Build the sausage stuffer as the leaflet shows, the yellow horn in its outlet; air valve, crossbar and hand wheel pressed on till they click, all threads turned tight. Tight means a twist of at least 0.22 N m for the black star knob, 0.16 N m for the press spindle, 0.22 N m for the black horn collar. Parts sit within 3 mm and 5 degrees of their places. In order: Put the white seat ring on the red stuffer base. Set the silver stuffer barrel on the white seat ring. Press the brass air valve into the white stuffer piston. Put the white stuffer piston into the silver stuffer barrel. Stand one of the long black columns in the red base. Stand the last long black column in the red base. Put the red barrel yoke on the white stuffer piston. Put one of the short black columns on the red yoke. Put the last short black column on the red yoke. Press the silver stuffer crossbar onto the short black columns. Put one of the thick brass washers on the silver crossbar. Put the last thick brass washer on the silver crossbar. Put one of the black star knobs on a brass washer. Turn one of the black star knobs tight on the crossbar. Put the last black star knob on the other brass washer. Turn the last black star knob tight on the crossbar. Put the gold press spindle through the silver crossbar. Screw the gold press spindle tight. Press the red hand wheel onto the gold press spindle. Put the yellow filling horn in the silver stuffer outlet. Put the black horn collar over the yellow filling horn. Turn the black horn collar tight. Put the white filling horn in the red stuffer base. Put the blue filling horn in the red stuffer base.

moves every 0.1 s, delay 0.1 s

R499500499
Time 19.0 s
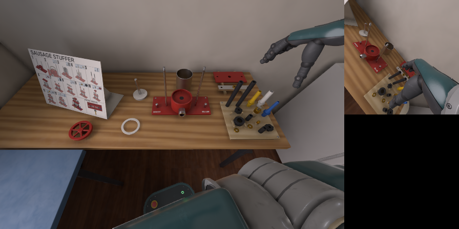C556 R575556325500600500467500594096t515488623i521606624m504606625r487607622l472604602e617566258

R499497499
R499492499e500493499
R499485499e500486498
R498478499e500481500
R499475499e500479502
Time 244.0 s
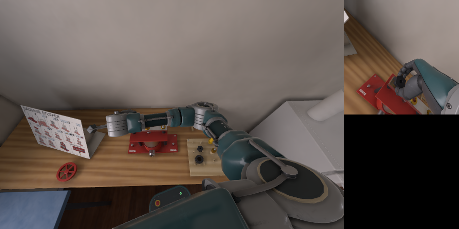C556 R441639327499600502486498599029t513523624i524566625m506568625r490542556l478542551e529601316

R499500498501516500500t501502500i500499500m500499500r500501500
R499500498t501499500i500501500m500501500r500499500
Rt501498500i500501500m500501500r500499500
Rt501498500i500502500m500502500
Rt500497500i500503500m500502500
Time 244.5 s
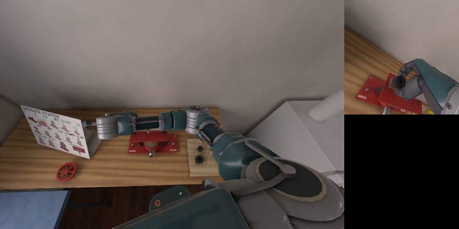C556 R442639326499600502507498600033t513521624i524567625m506569625r490542556l478542550e522604313

Rt501494500i500509500m500508500r500499502l500498502
Rt501496500m500507500r500499506l500499503
Rt502498500l501498506
Rl501499503
R499500499500489500500i500501500r500500502l501498504
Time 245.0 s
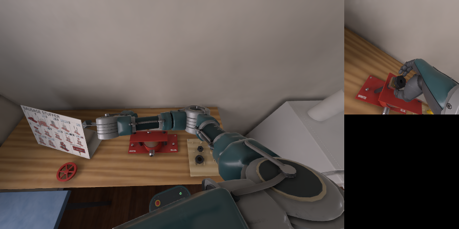C556 R442639326499600502507498600046t514516624i524576625m506577625r490541562l479540555e522604313

R499500499500476499500r500500502l501499503
R501500500500462499500e536485515
R501500499499452500500r500500502l500500502
R502500499499447500500r500500502e548475515
R501500498500446501500l500500501
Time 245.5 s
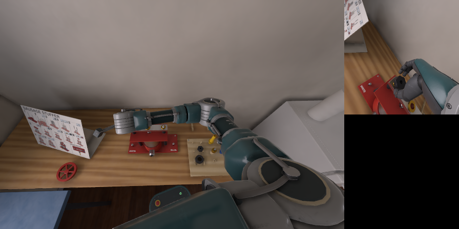C556 R441639326499600502447498585046t515516624i524577625m506578625r490541564l479539559e535598318

R500500499499449501500e533470512
R500500499499453500500e520462515
R500499500499457501500
R500499500499461501500
R500499500499464501500
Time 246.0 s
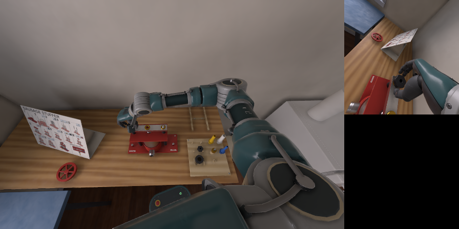C556 R442640325496600500401496512046t515516624i524577625m506578625r490541565l479539559e549581325

R500498500500465500500
R500499499500464500500
R499499498499463500500e482516497
R499499497499459500500e473523495
R500499498499452500500
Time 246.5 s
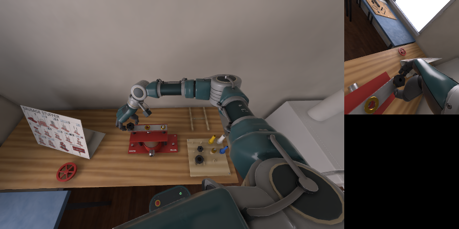C556 R442639326496600498420496440046t515516624i524577625m506578625r490541565l479539559e540581327

R500499499500448500500
R499498499500446500500
R499498499500450499500t500505500i500496500m500495500e444489495
R499499499501458499500
R500499500501471499500i500495500m500495500
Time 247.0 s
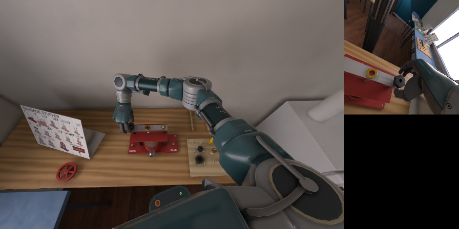C556 R442639326497600495498495400040t515519624i524574625m506574625r490541565l479539559e515579325

R501499500501486499500t500504500i500496500m500495500
R501499500t500504500i500496500m500495500
Ri500496500m500495500
R500500499501506499500t500504500i500496500m500500499
R500501499500519500500t500502500i500499500m500498499
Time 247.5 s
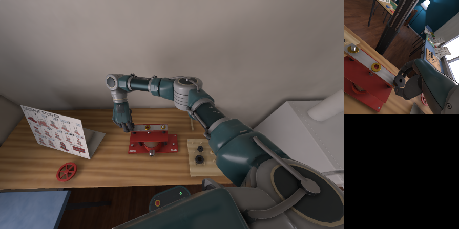C556 R442639326498600496510496401032t515523624i524570625m506570626r490541565l479539559e511578324

R500502498500533500500t501508498i499497499m500495498r500500499l500501499e533506506
R501501498500545500500t502513497i499495499m500492498r500500497l501500497
R500501498500551500500t502514497i499494499
R499502498500554501500i499494499m500492498r500500497l501500497e553506501
R499502498501552501500r499500497l500500497
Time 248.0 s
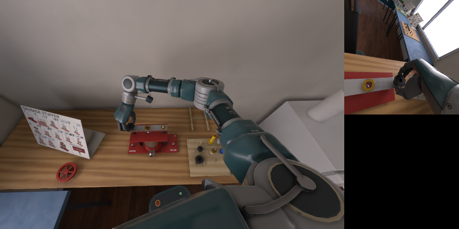C556 R442639326497600497440496420030t515525624i524569625m506569625r491541563l479539557e530582326

R499501499500545500500
R498502499500540500500r500500497l500500498
R498502499501539500500r500501497l500501498e519499498
R499502499501538500500
R498502499501538501500
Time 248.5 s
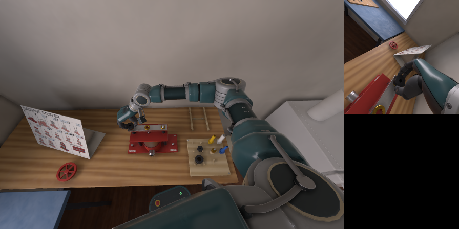C556 R442639326496600499401496487030t516524624i524568625m506568625r490541559l479540553e547580326

R498502499501540500500t500514497r500501498l500501499
R498502499501543500500
R497502499501546500500
R497502500501550500500r500501499l500501499
R497501500501553500500
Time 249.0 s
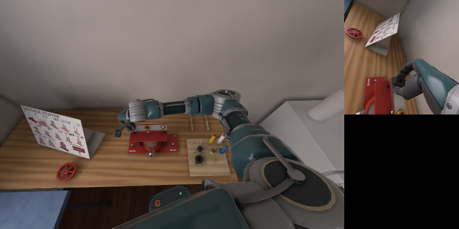C556 R441639326497600501421497562030t514523624i524567625m506568625r490542557l478541552e546590322

R497501500501555500500
R497501500501552499500t504515496
R498500499501543499500e458514486
R498500499502531499500t503509498i500498499m500497499
R499500499501515499500t500501500i500499500m500499500
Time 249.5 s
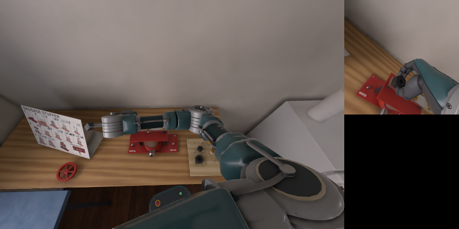C556 R442639327499600501498499600029t513523624i524567625m506568625r490543556l478542551e526604314

Rt500499500i500501500m500501500
Rt500498500i500502500m500501500
R499500498t501498500i500503500m500502500
Rt501498500i500503500m500503500
Rt501494500i500507500m500507500r500499502l500499502
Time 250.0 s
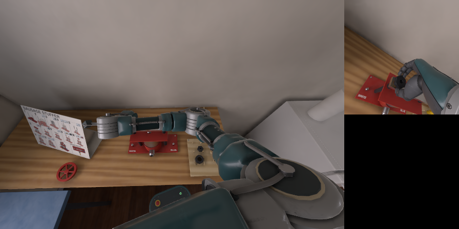C556 R442640327500600502506498600035t512520624i524570625m506571625r490543556l478542551e522605312

Rt502496500i500507500r500499504l500499503
Rr500497505l501498506
Rr500499506l500499504
R499500499500490500500l500500503
R499500499500476500500r500500504l500500502
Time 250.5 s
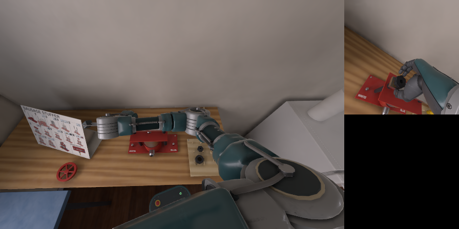C556 R442640326500600502504498600046t514516624i524577625m506577625r490540562l478540556e522605312

R501500499500462500500e537486515
R501500499500451500500
R501500500500447500500r500500501l501500501e548475516
R501500499500446501500
R501500499499448501500
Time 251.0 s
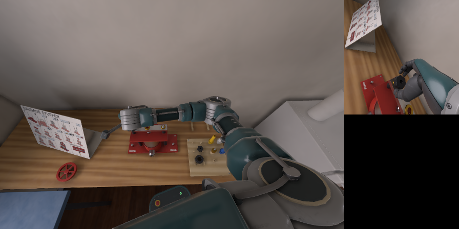C556 R441640326498600502430497572046t514516624i524577625m506577625r490540566l479540558e540597319

R500499499499452500500l500499501e520463515
R500499500500456501500
R500498501500461501500
R500499500499464501500
R500498499499464500500
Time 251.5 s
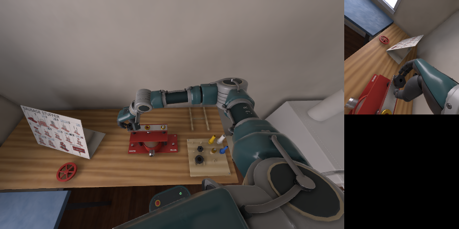C556 R442640326496600501400496497046t514516624i524577625m506577625r490540566l479539559e549580326

R499499499499463500500
R499499499499462500500
R499499498500458500500
R500498499500451500500
R500498499500447500500e448497500
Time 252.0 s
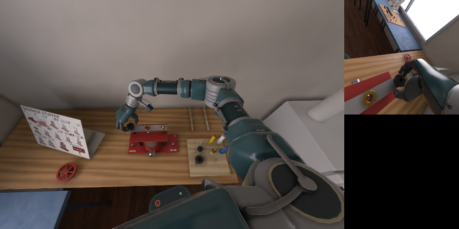C556 R442640326496600498436496424046t514516624i524577625m506577625r490540566l479539559e534580327

R499498499500446500500
R499498499500450500500t501505500i500496500m500495500
R500499499500459499500
R501499500501472499500m500495500e468491494
R501499499501487499500t500504500i500496500m500495500
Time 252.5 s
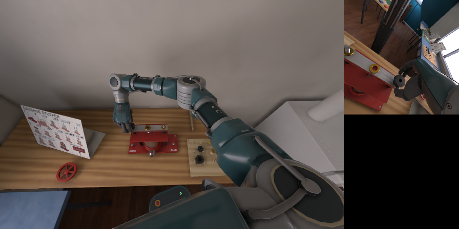C556 R443639326497600495507495400038t515520624i524573625m506573625r490540566l479539559e514578325

Rt500504500m500495500
Ri500497500m500495500
R500500500501508499500t500499500i500496500m501500499
R500501499501521499500
R500502499500534500500t500502500i499500500m500497499
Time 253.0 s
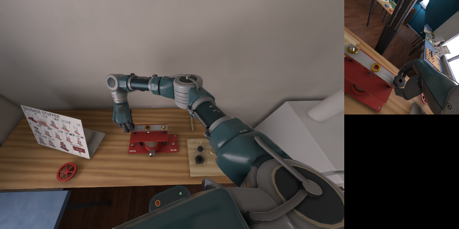C556 R443640326498600496499496400033t515522624i524569625m507571625r490540566l479539559e514577326

R500502499500546501500t501508499i499499500m500494499r500500499l500500499e548508507
R499501499501553501500t501514497i499496499m499491498r500500497l501500497
R499501499501555500500t501514497i499494499
R499501499500551501500i499493498m499490497r500500497e546499500
R499501499500545501500r500500497l501500497
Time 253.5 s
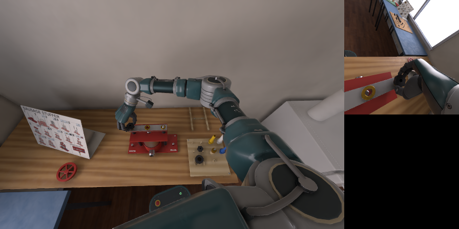C556 R442639326497600498426496433029t516525624i524569625m506569625r491540563l479539557e535580327

R498501500500540501500t500512497
R498501500501537501500r500500497
R499501500501536500500t499513497i499495499m500492498r499500497l500500498e514501498
R499501500500536500500
R498501500500537500500
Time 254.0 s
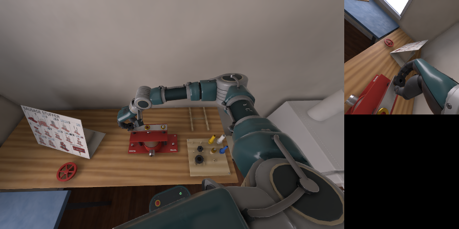C556 R442639326496600500400496499029t516524624i524568625m506568625r490540559l479539553e548577327

R498501500501540500500r500501498l500501499
R498501500501544500500
R497501500501549500500
R497501500502553500500t499514497m500493498r500501499l500501499
R498500500502554500500e457527487
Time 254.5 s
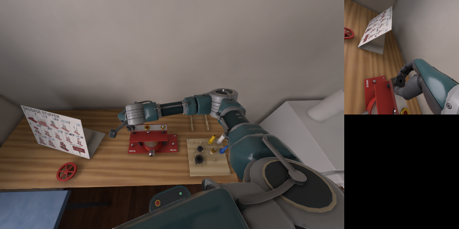C556 R441639326497600501430497572029t515523624i523567625m506567625r490541557l479540552e544590323

R498500500501553500500i500498500m500494498r500501499l500501499
R498500499501546499500
R499499499501536499500t502512498m500495499
R499499499501520499500t502504500i500499500m500498500e479505493
R499500499500507499500t501499500i500500499m500499500
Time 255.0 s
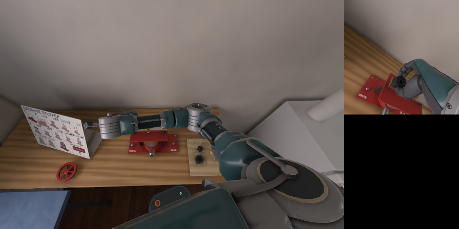C556 R442640327499600502504498600030t512523624i524567625m506568626r490541556l478541551e524602315

Rt502498500i500501500m500501500
Rt502498500i500503500
Rt501498500i500503500m500503499
Rt501495500i500507500m500507499r500499502l500499501
R500499498t501496500i500507501m500508500r500499504
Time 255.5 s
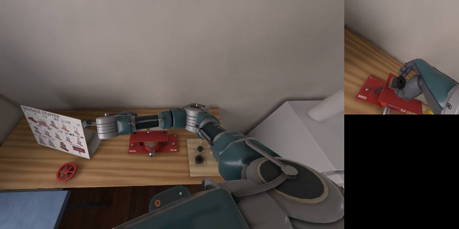C556 R441640327499600502507498600037t513519624i524571625m506572625r490541557l478541551e522602315

Ri500506501l500498505
Rt501499500r500500506
R500500498500493500500t501500500
R499500498500479500500i500501500r500500504l501500502
R500500499500465500500l501500502e533485514
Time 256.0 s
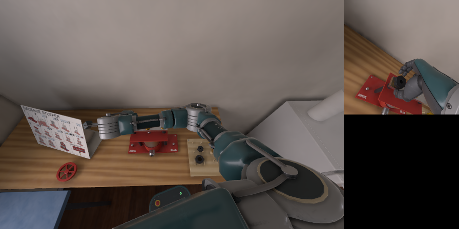C556 R442640326499600502498498600046t514516624i524576626m506577626r490540563l478539556e523602315

R501501500500453500500r500500502
R501501499500446500500l500500502
R501500498500443500500l500500502e544470514
R500499499499446501500
R500499499499453501500e522466512
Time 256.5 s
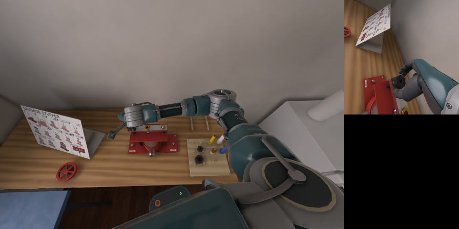C556 R442640326498600502419497559046t515516624i524577626m506578626r490540566l479539559e543590322

R500499499499457501500e510462513
R500499500499461501500
R500498501500465501500
R500499499500467500500
R499499499499466500500
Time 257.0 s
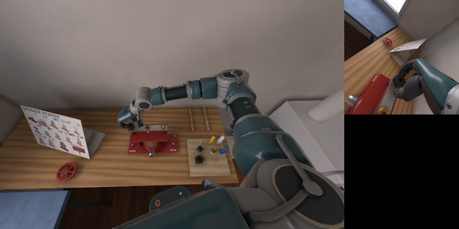C556 R442640326496600500401496489046t515516624i524577626m506578626r490540566l479539559e548574328

R499499498499463500500e485520496
R499499497499461501500e479527494
R500500497500457500500
R500499499500450500500
R499498500500445500500
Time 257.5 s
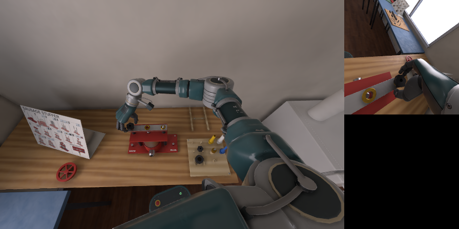C556 R442640326496600497434495425046t515516624i524577626m506578626r490540566l479539559e537580327

R498498500501444499500e438490495
R499498499501449499500t500505500i500495500m500495500e443485493
R500498499501458499500
R501498500501471499500t500505500i500495500m500494500
Rt500504500i500494500m500494500
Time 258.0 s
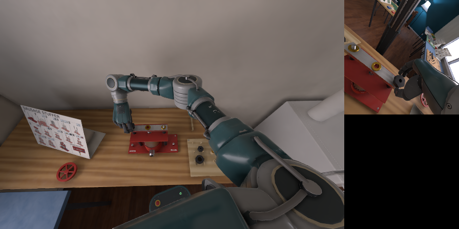C556 R443640326497600495518495402038t515520624i524573626m506573626r490540566l479539559e511576324

R500500500501497499500t500504500i500494500m500494500
Rt500504500i500494500m500494500
R501501500501507500500t500501499i500498499m500498499
R501501500501521500500t501506499i499496499m500496498r500500499l500500499e518501507
R501502500501536500500t502512497i499494498m500494497r500500497l501500497
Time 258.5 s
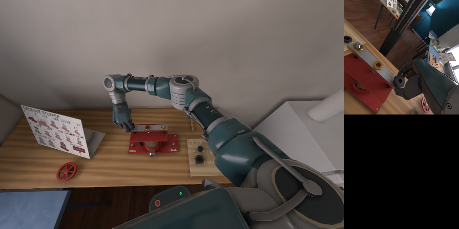C556 R443639326498600495517496401032t514522624i524569626m506569626r490540566l479539559e508576324

R500502499501548500500t502515497i499493498m500492497
R500502499500555500500r500500497e557507507
R500502499500557501500r500500497l501500497
R499502499500554501500t502513497m499493498
R499502499500547501500i499493499r499500497
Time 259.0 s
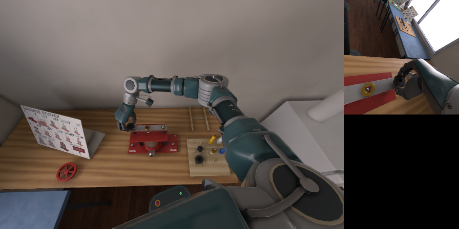C556 R442639326496600498425496434030t515524624i524568625m507569625r491540561l480539555e538578328

R499502499500543501500r499500497l500500498e531492500
R499502500500540500500e522492500
R499503500500537500500
R498503499501535501500r500501498l500501499
R498503499501535501500e507515494
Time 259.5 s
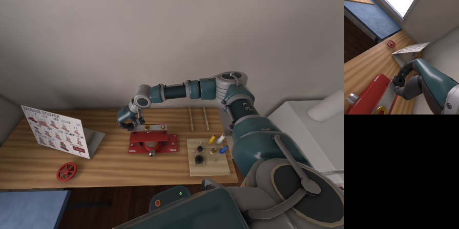C556 R442639326496600500400496499030t516523624i524568625m506568625r490540558l479539553e548576328

R498503499500538500500
R498502499500541500500r500501499l500501499
R498502499501545500500
R497502500501551500500
R497502500501556501500m500495499r500501499l500501499e461530487
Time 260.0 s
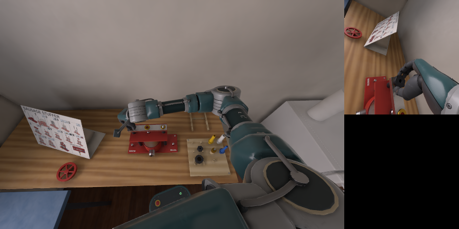C556 R441639326497600501422497563030t515522624i524567625m506567625r490541557l478541551e546587324

R497501500502557501500
R498501499502551500500
R498500499501542500500i499497499m500496499r500501500e460516486
R498500499501528500500t502507499i500498499m500498499
Rt501500500i501500500m500499500r500499500
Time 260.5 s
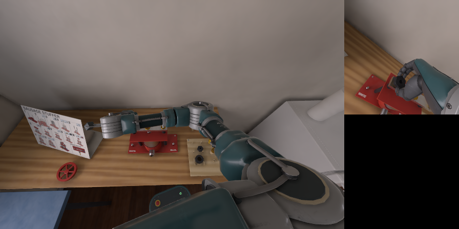C556 R442640327499600502504498600030t512522624i524566625m506568625r490543556l478542551e523601316

R499500499500503500500t501498500i500501500m500501500r500499500
Rt501498500i500502500m500501500
Rt501498500i499503500m500502500
R499500498t501497500i500504500m500503500
Rt501495500i500508500m500508500r500499504l500500503
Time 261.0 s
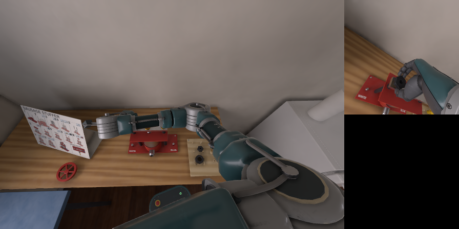C556 R442640327499600502506498600036t513519624i524569625m506570625r490542556l478542551e522601315

Rt501497500i500508500l500499503
Rt501499500r500499507l501498506
R499500498501496500500l500499503
R499500498501484500500t501501500r500500504l501498504
R500500499500471500500l501499503
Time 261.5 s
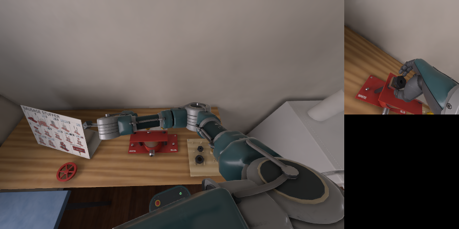C556 R441640326499600502501498600046t514516624i524577625m506577625r490540563l478540556e523601315

R501500500499458499500r500500502l501499503e540482515
R501500499500450500500
R501500499500447500500l500500501e545472514
R501500499499447500500r500500501
R500499499499450501500
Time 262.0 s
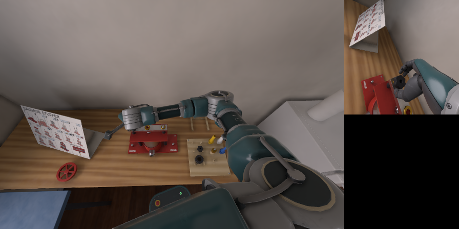C556 R442640326498600502419497559046t515517624i524577625m506577625r490540566l479539559e545588323

R500500499499454501500e515463513
R500499499500459501500
R500498501500464501500
R500498500499467500500
R499498500499467500500
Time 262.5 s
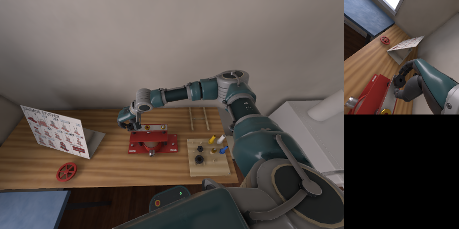C556 R442640326496600500400496495046t515517624i524577625m506577625r490540566l479539559e548574328

R499499498499466500500e488510499
R499500498500466501500e485524495
R500500497500462500500
R500499498500454500500
R499498499500448500500
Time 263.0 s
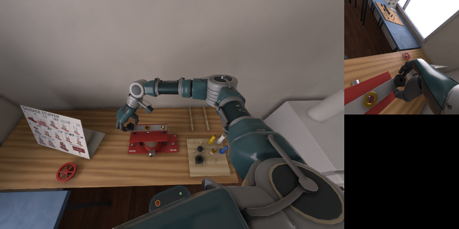C556 R442640326496600498432495427046t515517624i524577625m506577625r490540566l479539559e536579327

R499499499500446499500
R499498499500450499500t500504500i500496500m500495500
R499498499500459499500e453490493
R500499500501471499500t500504500m500495500
R501499500501486499500t500503500i500496500m500495500
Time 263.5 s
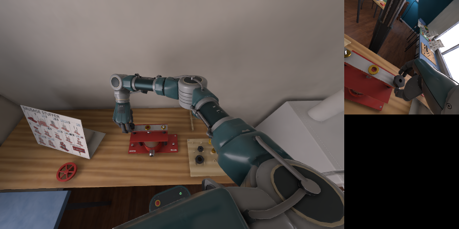C556 R443640326497600495502495400039t515520624i524574625m506573625r490540566l479539559e515578325

R501500499501496499500t500503500m500495500
Rt500503500i500496500m500495500
R500500499501505500500t500503501i500496501m500501500
R500500499500514500500t500499500
R500501499500521500500t501503500i500499500m500496499
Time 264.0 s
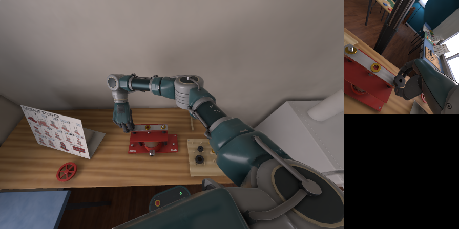C556 R443640326498600496504496400033t515522624i524570626m506571626r490540566l479539559e512577325

R500501499500524500500t501513497i499495498m500491497r500500498l500501498
R499500499500520500500t502521495i498491497m500487496r500500497l501500497e519502503
R499500499t502525492i498489496m500485494
Rt503526491i498488496m499484494r500500497l501500497
Rr499500497
